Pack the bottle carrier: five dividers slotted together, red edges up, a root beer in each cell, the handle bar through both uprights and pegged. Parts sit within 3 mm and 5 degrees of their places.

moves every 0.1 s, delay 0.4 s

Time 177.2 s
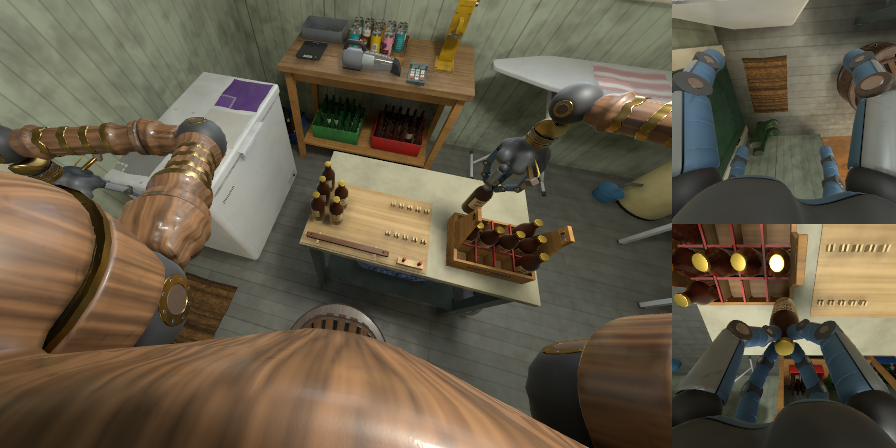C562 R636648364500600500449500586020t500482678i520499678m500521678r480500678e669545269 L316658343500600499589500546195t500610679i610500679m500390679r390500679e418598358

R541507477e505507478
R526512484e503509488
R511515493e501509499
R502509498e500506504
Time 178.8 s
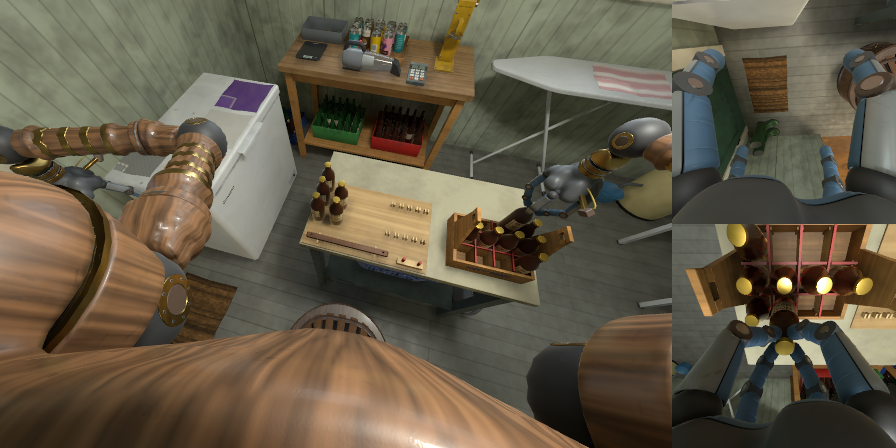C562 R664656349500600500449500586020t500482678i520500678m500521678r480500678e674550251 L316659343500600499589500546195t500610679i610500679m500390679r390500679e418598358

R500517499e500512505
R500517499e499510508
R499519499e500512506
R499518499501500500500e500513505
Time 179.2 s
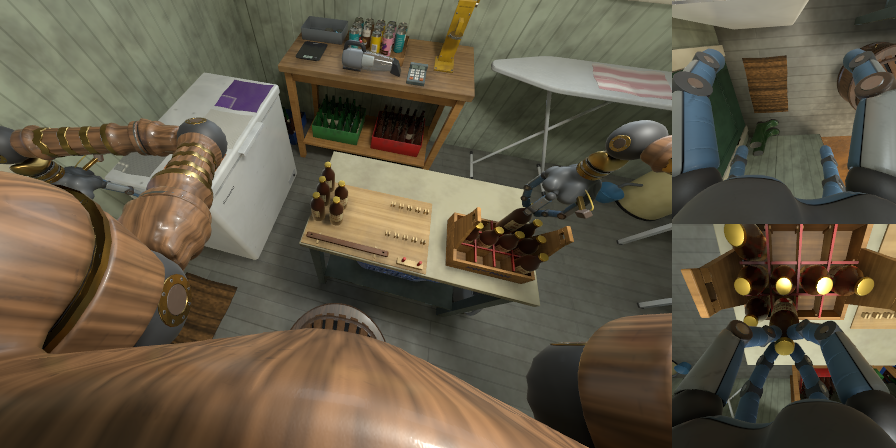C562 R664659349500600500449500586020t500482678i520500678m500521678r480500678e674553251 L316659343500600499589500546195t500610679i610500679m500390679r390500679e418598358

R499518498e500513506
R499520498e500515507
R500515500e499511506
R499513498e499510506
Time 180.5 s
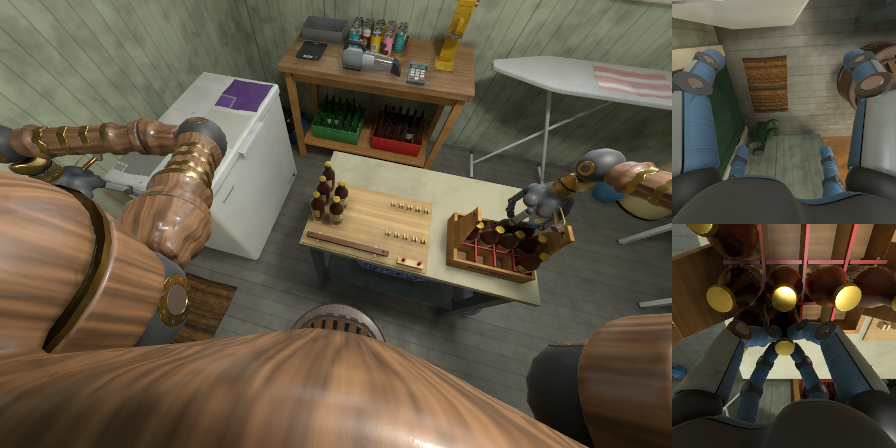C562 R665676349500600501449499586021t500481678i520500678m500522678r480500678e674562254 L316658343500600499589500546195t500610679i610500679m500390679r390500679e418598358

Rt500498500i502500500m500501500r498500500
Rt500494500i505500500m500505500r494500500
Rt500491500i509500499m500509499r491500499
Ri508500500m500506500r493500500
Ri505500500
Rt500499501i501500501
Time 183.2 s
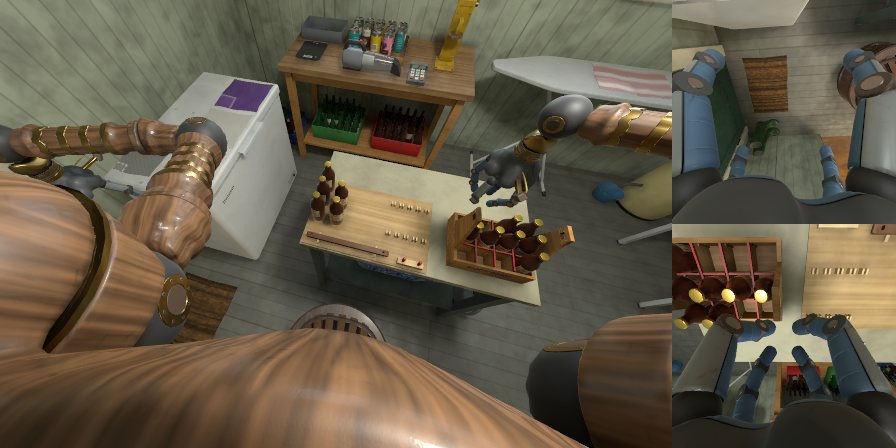C562 R616647355501600501449500586042t500470679i530500679m500531679r470500679e669542269 L316658343500600499589500546195t500610679i610500679m500390679r390500679e418598358

R449506505
R449506505e476511541
R449506505500500500500e472507542
R449506505e470511541
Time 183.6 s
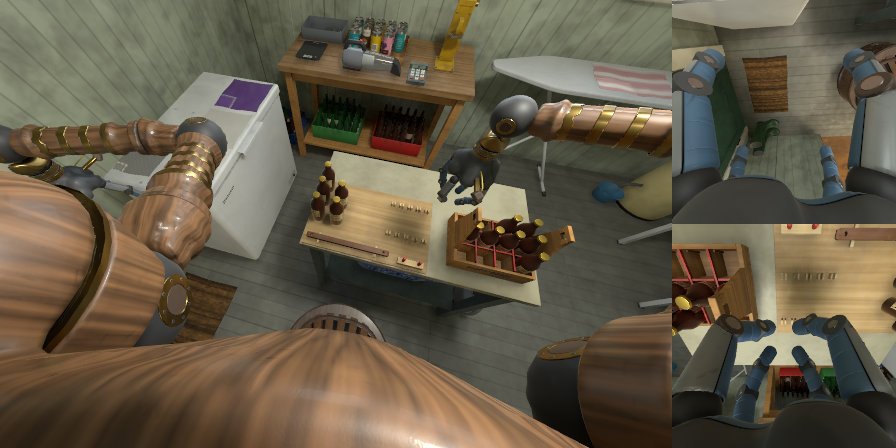C562 R589649358500600501449500586042t500470679i530500679m500531679r470500679e661545289 L316658343500600499589500546195t500610679i610500679m500390679r390500679e418598358

R448506505e470512538
R449505505e467511537
R449506505e464512536
R449506506e463513534
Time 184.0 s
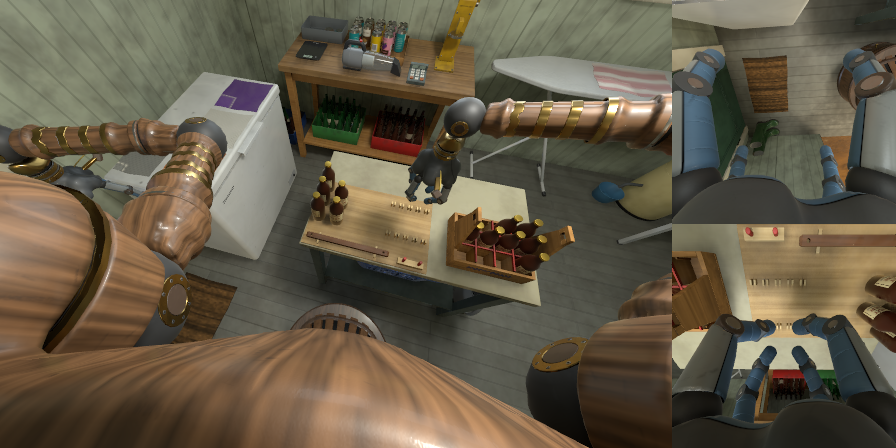C562 R566653360501600500449500586042t500470679i530500679m500531679r470500679e649549307 L316658343500600499589500546195t500610679i610500679m500390679r390500679e418598358

R449506505500500501500e461511532
R450506505
R450506505
R449505505e457512525
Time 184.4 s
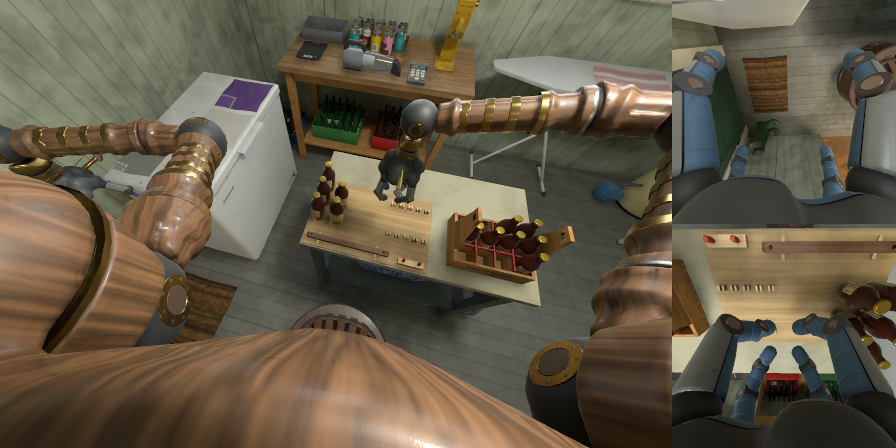C562 R543656363501600500449501586042t500470679i530500679m500531679r470500679e633553322 L316659343500600499589500546195t500610679i610500679m500390679r390500679e419598358

R449507505e455511524
R453511505e456513520
R459516504e460516516 Le500500500
R475520501e474519509
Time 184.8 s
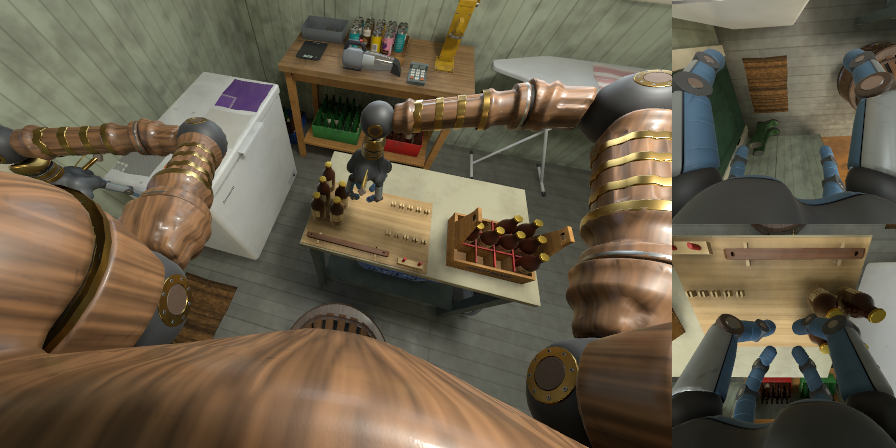C562 R520658365501600499450501586042t500470679i530500679m500531679r470500679e615557334 L317658343500600499589500546195t500610679i610500679m500390679r390500679e419598358

R491517500e487513504
R500511498
hold
hold
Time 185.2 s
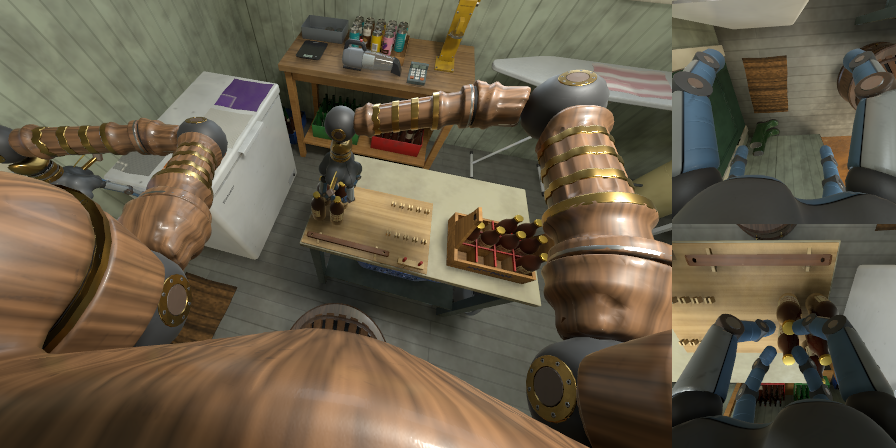C562 R503666367501600499450501586042t500470679i530500679m500531679r470500679e599564341 L317658343500600499589500546195t500610679i610500679m500390679r390500679e420598357

hold
hold
hold
hold
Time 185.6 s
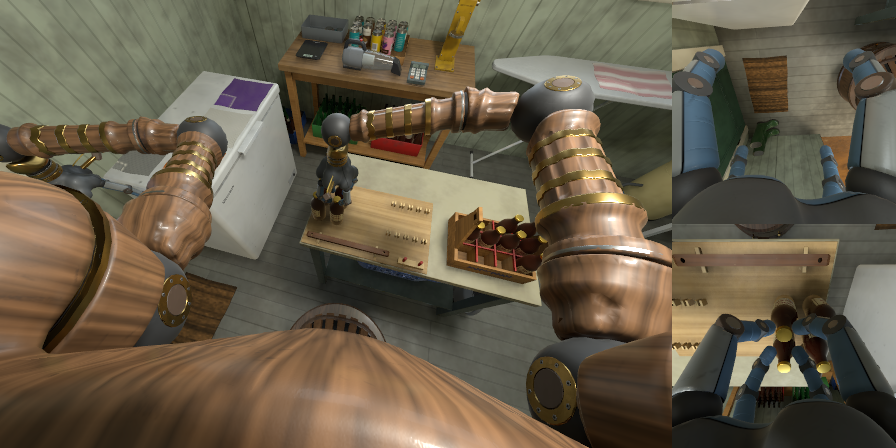C562 R502668367500600500450500586042t500470679i530500679m500531679r470500679e598565341 L317657343500600499589500546195t500610679i610500679m500390679r390500679e419598358

R502500499
hold
hold
hold
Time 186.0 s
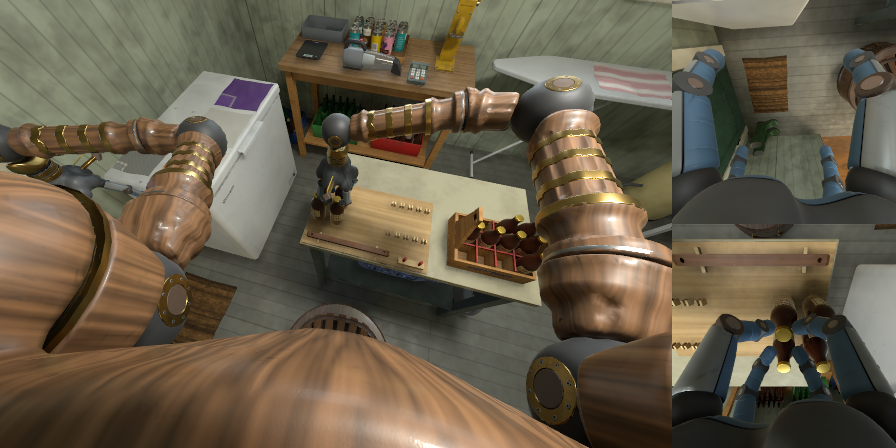C562 R502668367500600500450500586042t500470679i530500679m500531679r470500679e598565341 L317658343500600499589500546195t500610679i610500679m500390679r390500679e419598358

R501511498t500506500i495500500m500495500r504500500e495505501
R500522498
R500519498t500506500i495500500m500495500r505500500
R501510498t500506500i495500500m500495500r505500500
Rt500506500i495500500m500495500r505500500
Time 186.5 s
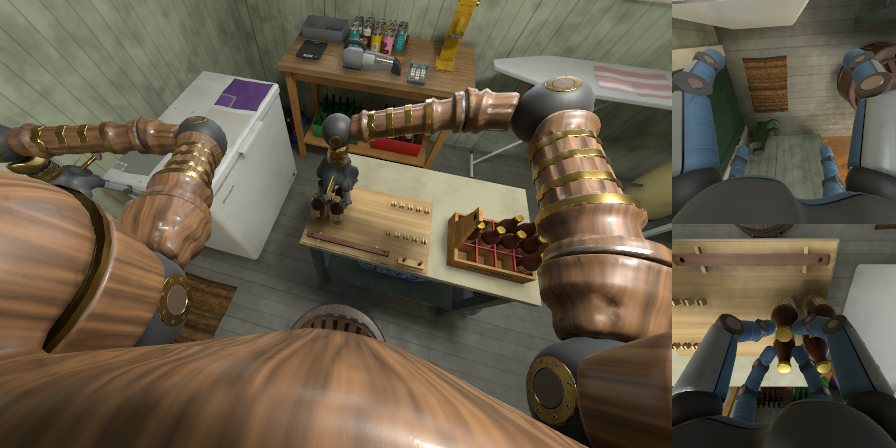C562 R502669368500600500450500586041t500470679i530500679m500531679r470500679e598566341 L317658343500600499589500546195t500610679i610500679m500390679r390500679e419597358

R501500498t500506500i494500500m500495500r505500500
Rt500501500i494500500m500494500r505500500
Rt500500499i497500499m500499499r505500500
Rt500511494i487500492m500485492r513500493
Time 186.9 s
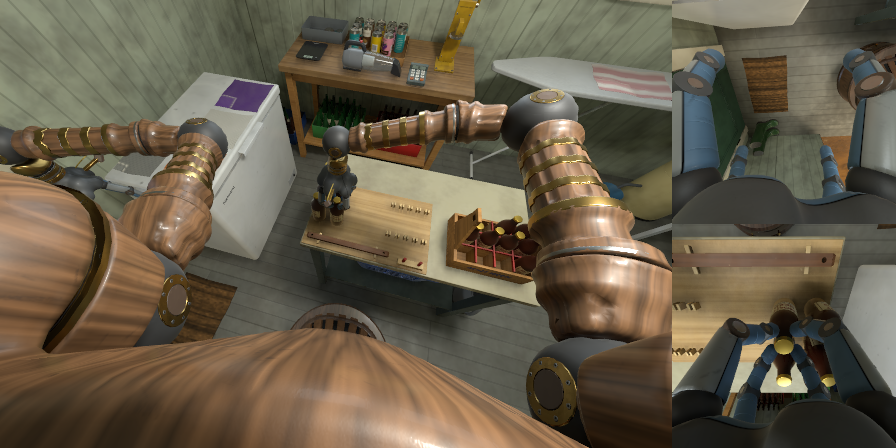C562 R502677367500600500450500586027t500478679i524500679m500525679r475500679e597570341 L317659343500600499589500546195t500610679i610500679m500390679r390500679e419599357

Rt500522488i474501483m500473483r526500483
Rt500528482i464501474m500463474r535500474
Rt500526483i465500475
Rt500525484r534499476
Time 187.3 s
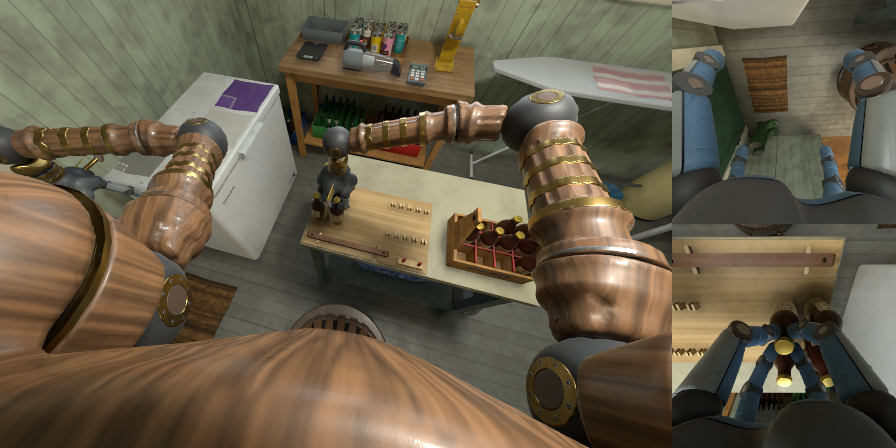C562 R502677367500600500450500586022t500480679i520499679m500522679r479500680e597571341 L317659343500600499589500546195t500610679i610500679m500390679r390500679e419599358

R501496499
R501486499
R504474498
R516467492e518480495
R530465485e530476490
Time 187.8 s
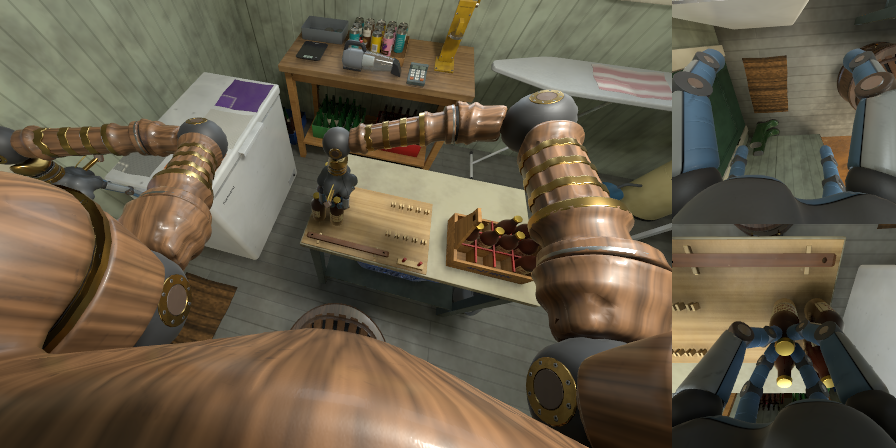C562 R502677367500600500450500586019t500483678i519500678m500521679r480501678e597571341 L317659343500600499589500546195t500610679i610500679m500390679r390500679e419598357

R541475480e539480485
R548486477e543486480
R550490476e543488477
R549491476e543490474
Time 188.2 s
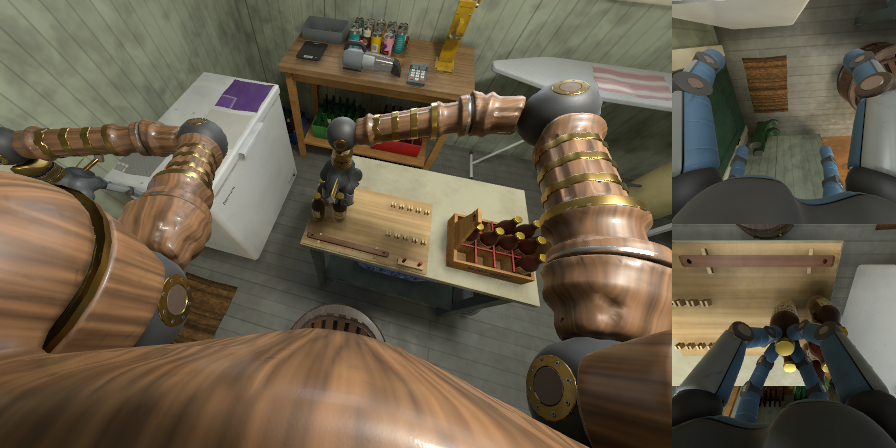C562 R509666364500600500450500586019t500483678i519500678m500521679r480501678e606563338 L317660343500600499589500546195t500610679i610500679m500390679r390500679e420599357

R549492476e540491472
R549491476e540487469
R550490476e538487466
R550491476e537487463
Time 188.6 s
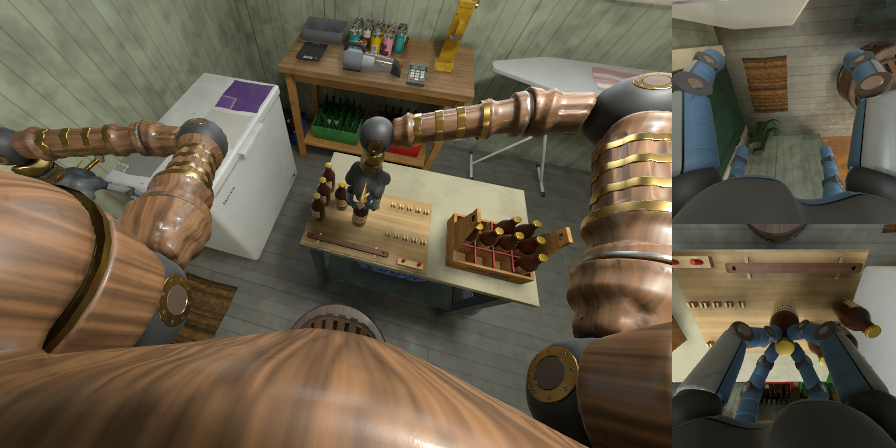C562 R530661355500600501450499586019t500483678i519500678m500521679r480501678e626557328 L317660343500600499589500546195t500610679i610500679m500390679r390500679e419599357

R549491476e536487460
R549491476e534487457
R549491476e532487454
R549491476e528485452
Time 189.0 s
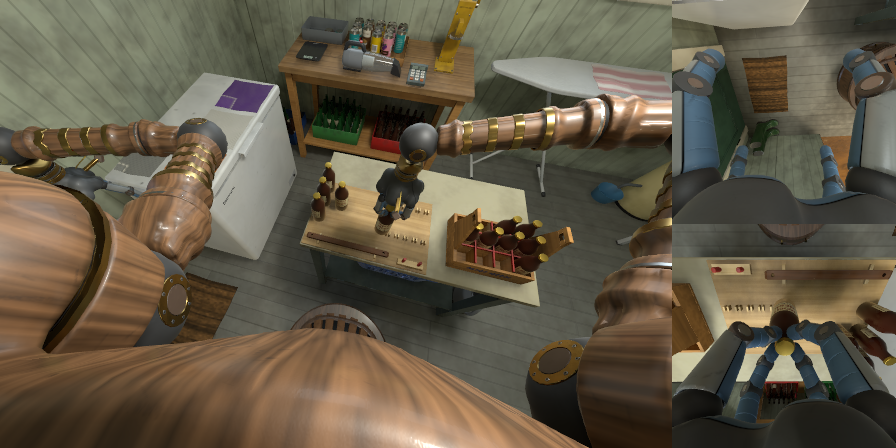C562 R552657345500600500450500586019t500483678i519500678m500521679r480501678e644550312 L317659343500600499589500546195t500610679i610500679m500390679r390500679e419599357

R549491476e525484450
R549491476e522484448
R549490476e519484446
R549491476e516485444
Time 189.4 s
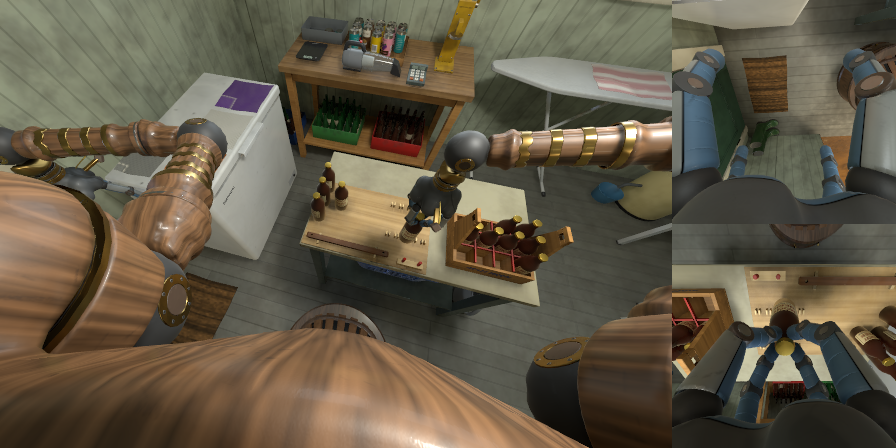C562 R573653335500600500449500586019t500483678i519500678m500521679r480501678e660544290 L316659343500600499589500546195t500610679i610500679m500390679r390500679e418599358

R549491477e511485446
R550492478e507486447
R551494483e504490452
R553497488500499499500e502493458
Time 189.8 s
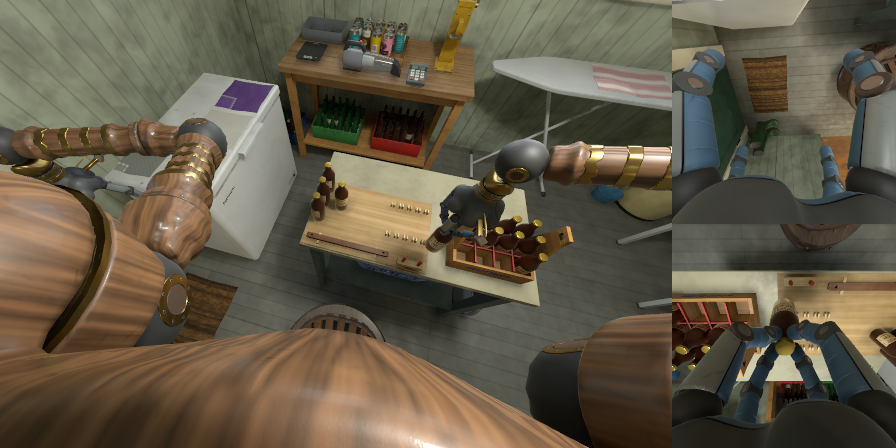C562 R592650326500600500449500586019t500483678i519500678m500521679r480501678e667538271 L316659343500600499589500546195t500610679i610500679m500390679r390500679e418599358

R553499493e501495465
R554500496e500498472
R554500497e499501478
R553501497e500504480
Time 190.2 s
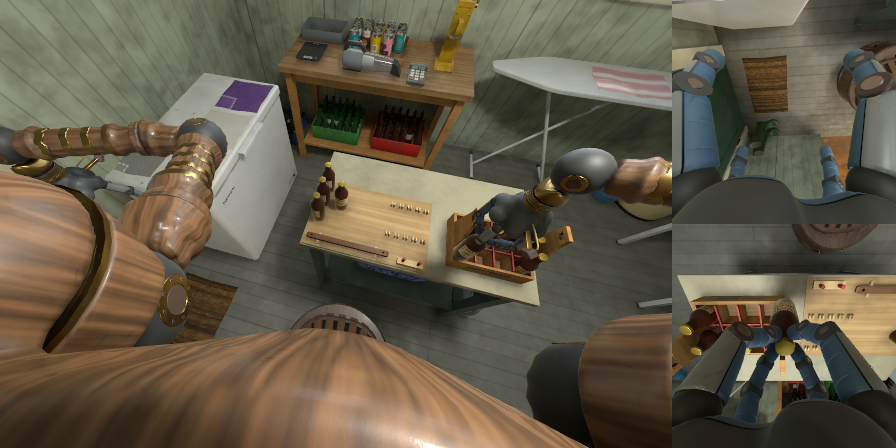C562 R618648318500600500449500586019t500483678i519500678m500521679r480501678e672532241 L316659344500600499589500546195t500610679i610500679m500390679r390500679e418599358

R551504497e500506486
R547507497e501508491
R530513498e503513497
R513515498e503513503
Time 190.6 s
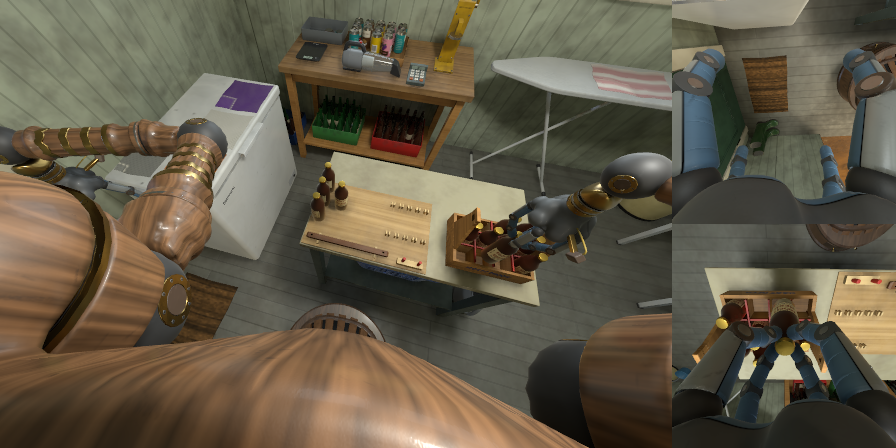C562 R642649317500600500449500586019t500483678i519500678m500521679r480501678e672532228 L316659344500600499589500546195t500610679i610500679m500390679r390500679e418599358

R502509499e501506507
R499501499
hold
hold
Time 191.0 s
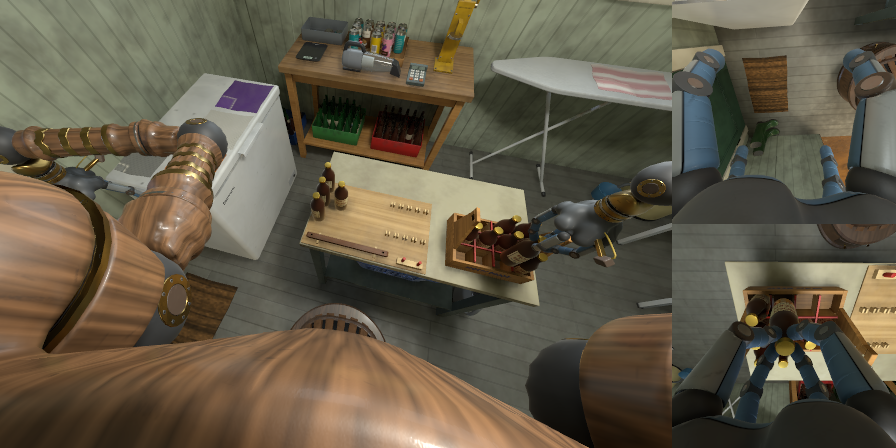C562 R656656317500600500449500586019t500483678i519500678m500521679r480501678e673537225 L316659344500600499589500546195t500610679i610500679m500390679r390500679e418599358

hold
hold
hold
R498498500
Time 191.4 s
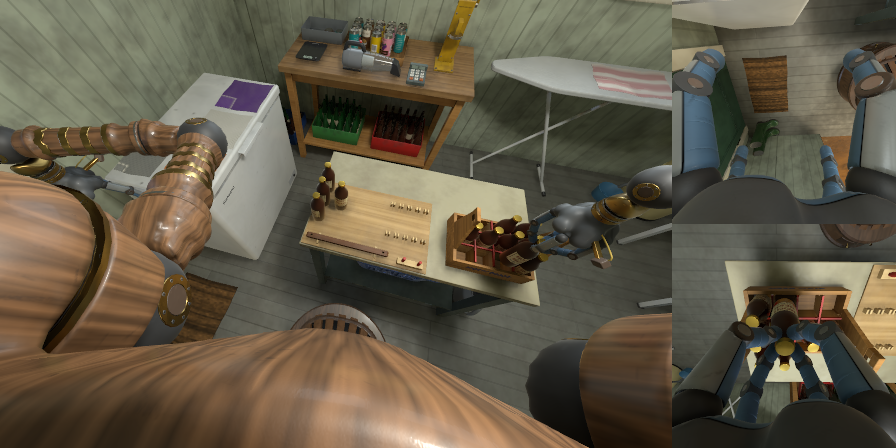C562 R657656317500600500449500586019t500483678i519500678m500521679r480501678e673537225 L316659344500600499589500546195t500610679i610500679m500390679r390500679e418599358

hold
Rt500524485r534498475
hold
hold
R500505498500500501500
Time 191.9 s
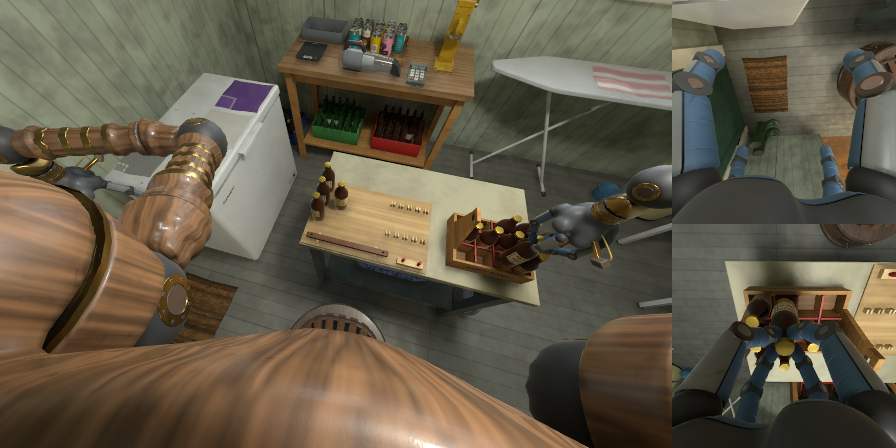C562 R656656317500600500449500586019t500483678i519500678m500521679r480501678e673537226 L316659344500600499589500546195t500610679i610500679m500390679r390500679e418599358

R500513499
R500518499
R500519499500500500500
R499519499e503514509
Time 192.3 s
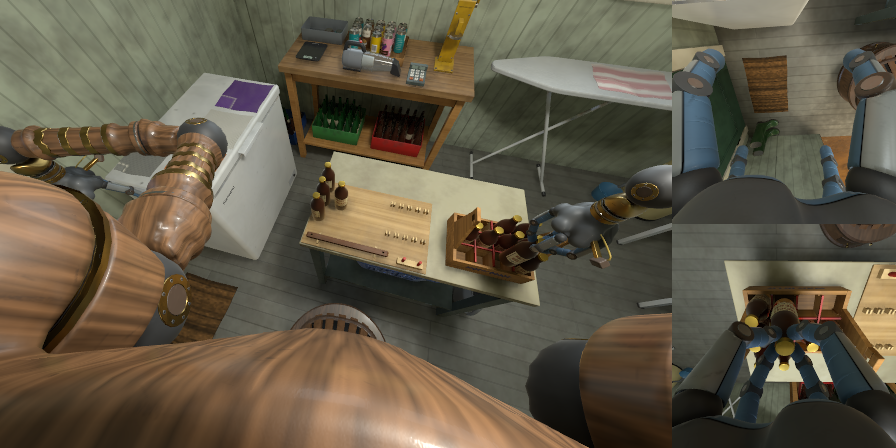C562 R656656317500600500449500586019t500483678i519500678m500521679r480500678e673538226 L316659344500600499589500546195t500610679i610500679m500390679r390500679e418599358

R499518499500500500500e502512511
R499519499e502513509
R499518499e502515506
R499515498e501513507
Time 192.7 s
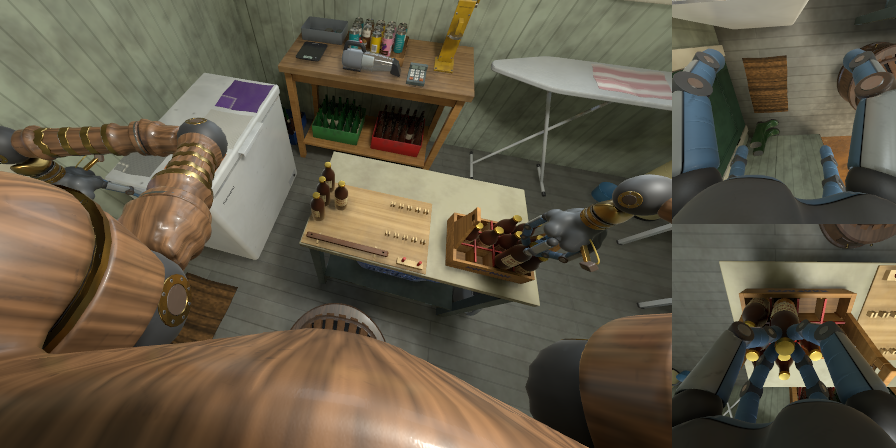C562 R656666317499600499449500586019t500483678i519500678m500521679r480500678e674545228 L316659344500600499589500546195t500610679i610500679m500390679r390500679e418598358

R499513498e501511506
R499506499e501507503
Re500501505
hold
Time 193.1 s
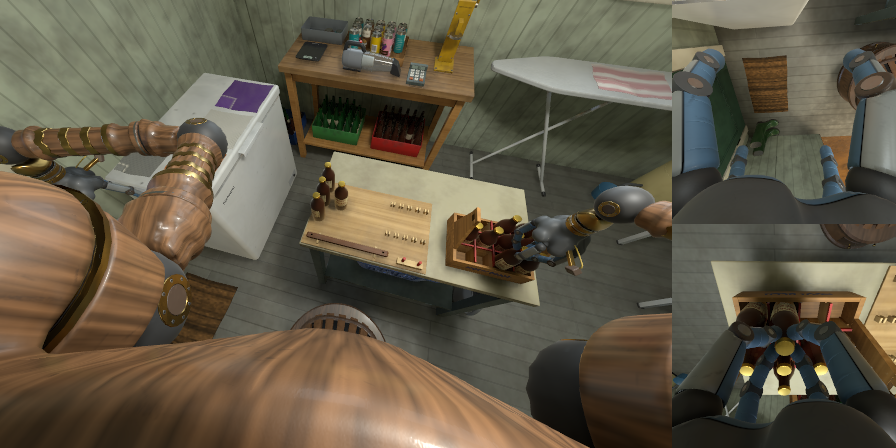C562 R656675317499600499449500586019t500483678i519500678m500521679r480500678e675551230 L316659344500600499589500546195t500610679i610500679m500390679r390500679e418599358

R500500499
hold
R500498499
R500496499
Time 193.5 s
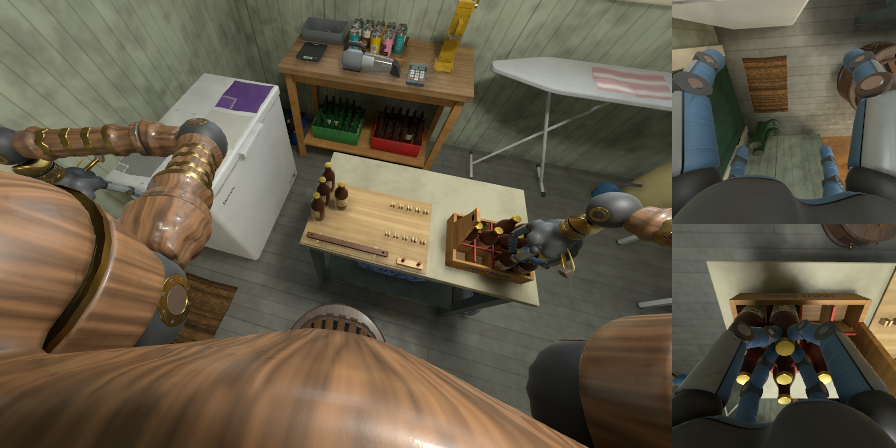C562 R656677317499600499449500586019t500483678i519500678m500521678r480500678e676551231 L316659344500600499589500546195t500610679i610500679m500390679r390500679e418599358

hold
hold
R499498499
R499500499
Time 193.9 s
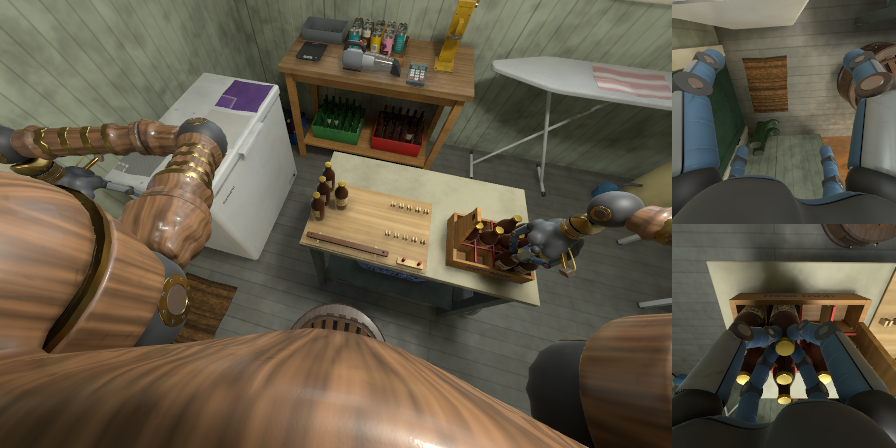C562 R656677317499600499449500586019t500483678i519500678m500521678r480500678e675551230 L316659344500600499589500546195t500610679i610500679m500390679r390500679e418598358

R500501499
hold
hold
R499501499t501518490i473499483m500471482r527499483
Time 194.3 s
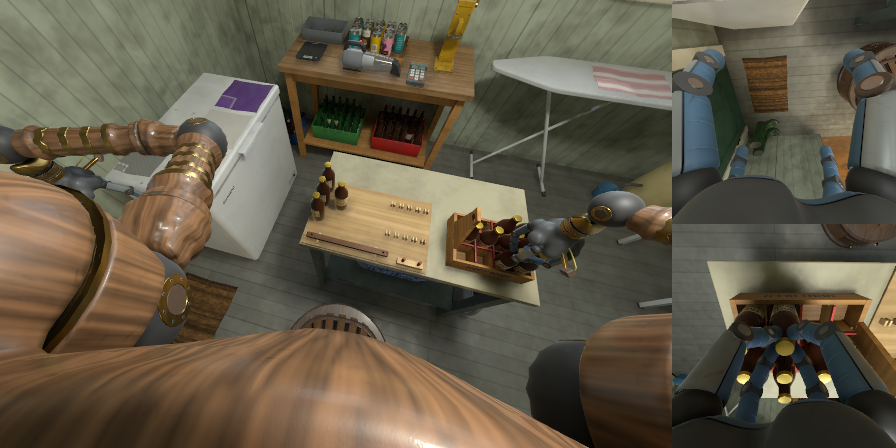C562 R656677317499600499449500586019t500483678i519500678m500521678r480500678e675551230 L316659344500600499589500546195t500610679i610500679m500390679r390500679e418598358

Rt500506497i490500495m500490495r510500495
R500500499t500499500i501500500m500501500r499500500
Rt500499500i501500500m500501500r499500500
Rt500499500i501500500m500501500r499500500
Rt500498499i502500499m500502499r498500499
Rt500493499i505500499m500505499r495500499
Rt500488500i510500500m500510500r490500500
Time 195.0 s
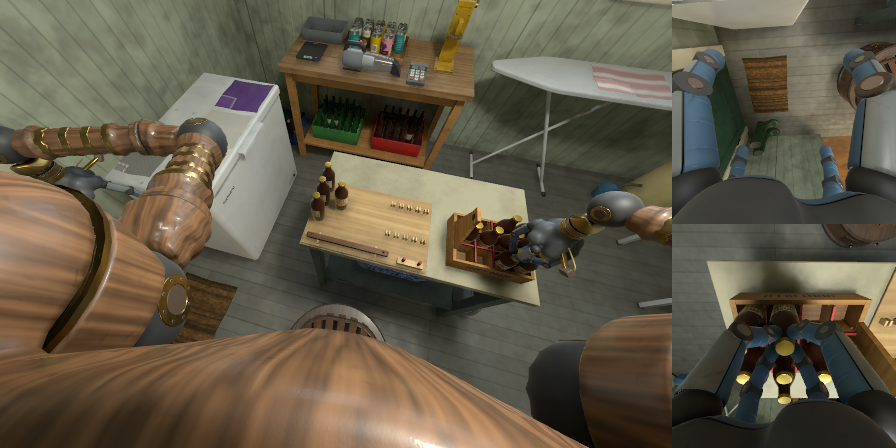C562 R657677317499600499449500586024t500480679i522500679m500524679r478500679e676551230 L316659344500600499589500546195t500610679i610500679m500390679r390500679e418599358

Rt500491500m500508500r492500501
Ri505500501m500503501r496500501
hold
hold
hold
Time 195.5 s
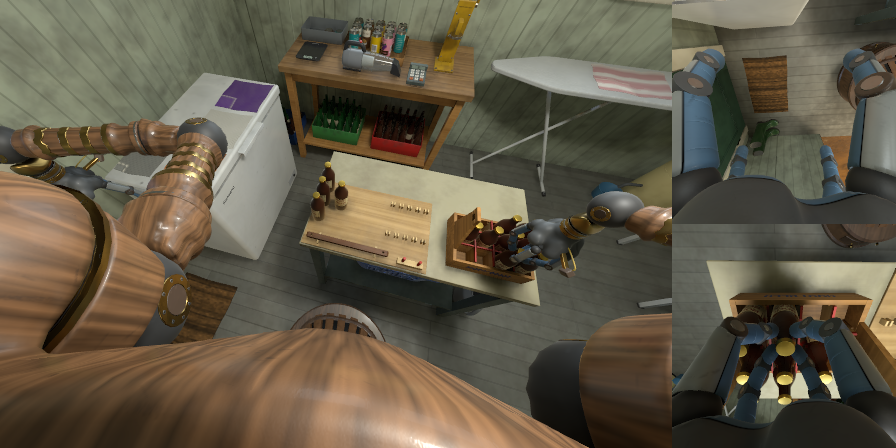C562 R657677317499600499449500586035t500473678i526500678m500528678r474500678e675552230 L316659344500600499589500546195t500610679i610500679m500390679r390500679e418599358

Ri499500500
R499497499
R499487499
R498475500
R489464504
R479458509e497473509
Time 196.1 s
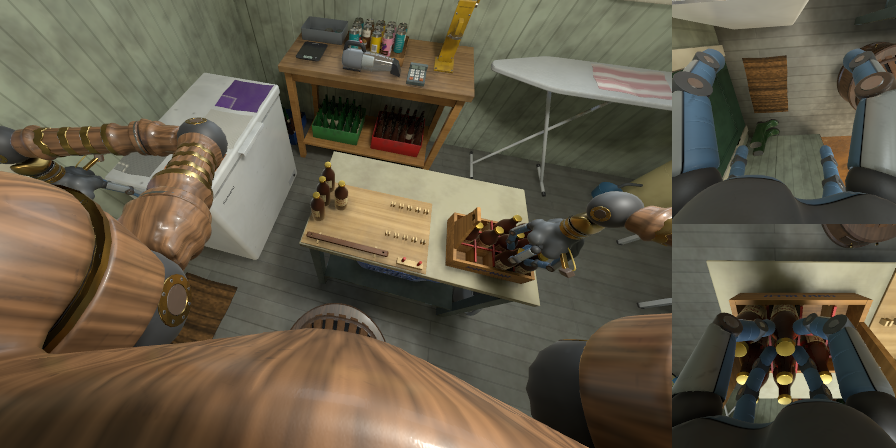C562 R656677317499600499449500586043t500469678i531500679m500531679r470500679e675551230 L316659344500600499589500546195t500610679i610500679m500390679r390500679e418599358

R472458513e496472518
R467462517
R462468518
R458474519e497488530
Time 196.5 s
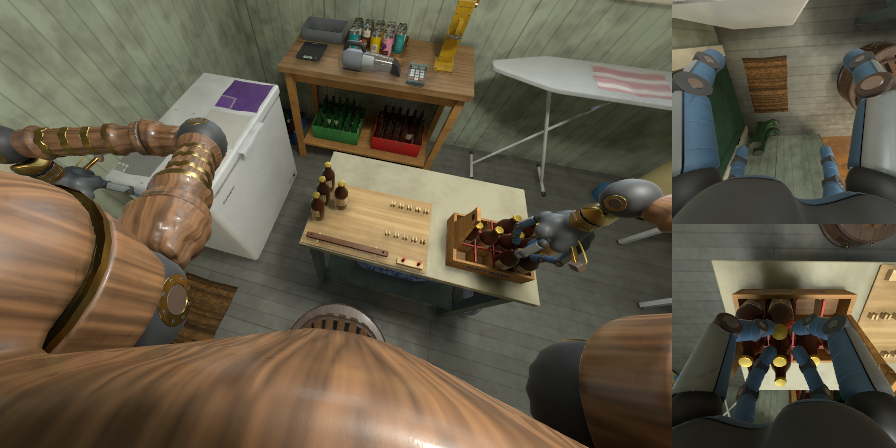C562 R652663319499600500449500586043t500469678i531500679m500531679r470500679e674542230 L316659344500600499589500546195t500610679i610500679m500390679r390500679e418599358

R455484520e496493539
R453493522e496499544
R452500522e495505547
R452502522e493508549
